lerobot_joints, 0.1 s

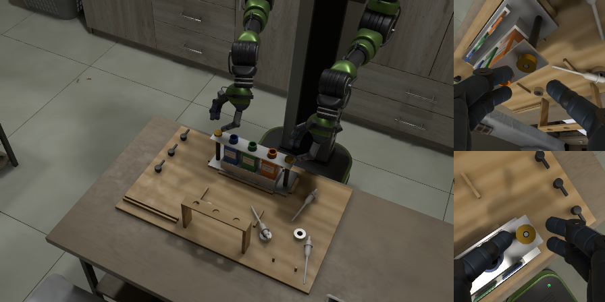R joints -17 8 89 5 -59 123, 601 -127 202, 31 -40 -86, -50 -84 21, 34, tips 0 -26 145, 12 25 147, -12 25 147. L joints -4 7 90 -9 -58 -123, 603 138 201, 18 -42 -89, 77 63 -14, 34, tips 0 26 145, 12 -25 147, -12 -25 147. Torso joints 835. Base. Camera 1626 398 1298, -61 -30 -73, -45 89 1
{"right_j1.pos": -16.5, "right_j2.pos": 7.6, "right_j3.pos": 88.7, "right_j4.pos": 4.5, "right_j5.pos": -58.9, "right_j6.pos": 123.2, "right_grip.pos": 27, "right_thumb_x.pos": 0.0, "right_thumb_y.pos": -26.1, "right_thumb_z.pos": 145.2, "right_index_x.pos": 11.5, "right_index_y.pos": 24.7, "right_index_z.pos": 146.6, "right_middle_x.pos": -11.5, "right_middle_y.pos": 25.0, "right_middle_z.pos": 146.8, "left_j1.pos": -4.5, "left_j2.pos": 6.9, "left_j3.pos": 89.6, "left_j4.pos": -8.8, "left_j5.pos": -57.8, "left_j6.pos": -123.1, "left_grip.pos": 27, "left_thumb_x.pos": 0.0, "left_thumb_y.pos": 26.2, "left_thumb_z.pos": 145.4, "left_index_x.pos": 11.5, "left_index_y.pos": -24.9, "left_index_z.pos": 146.8, "left_middle_x.pos": -11.5, "left_middle_y.pos": -25.1, "left_middle_z.pos": 146.6, "t1.pos": 835.2, "forward.pos": 0.0, "left.pos": 0.0, "turn_left.pos": 0.0}

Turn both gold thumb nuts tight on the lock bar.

{"right_j1.pos": -18.5, "right_j2.pos": 3.2, "right_j3.pos": 91.7, "right_j4.pos": 3.6, "right_j5.pos": -58.4, "right_j6.pos": 99.2, "right_grip.pos": 27, "right_thumb_x.pos": 0.0, "right_thumb_y.pos": -26.0, "right_thumb_z.pos": 145.3, "right_index_x.pos": 11.5, "right_index_y.pos": 25.1, "right_index_z.pos": 146.7, "right_middle_x.pos": -11.5, "right_middle_y.pos": 24.7, "right_middle_z.pos": 146.7, "left_j1.pos": -2.6, "left_j2.pos": 3.0, "left_j3.pos": 92.0, "left_j4.pos": -7.6, "left_j5.pos": -57.5, "left_j6.pos": -98.9, "left_grip.pos": 27, "left_thumb_x.pos": 0.0, "left_thumb_y.pos": 25.7, "left_thumb_z.pos": 145.4, "left_index_x.pos": 11.5, "left_index_y.pos": -25.0, "left_index_z.pos": 146.8, "left_middle_x.pos": -11.5, "left_middle_y.pos": -25.3, "left_middle_z.pos": 146.5, "t1.pos": 835.2, "forward.pos": 0.1, "left.pos": -0.2, "turn_left.pos": 0.0}
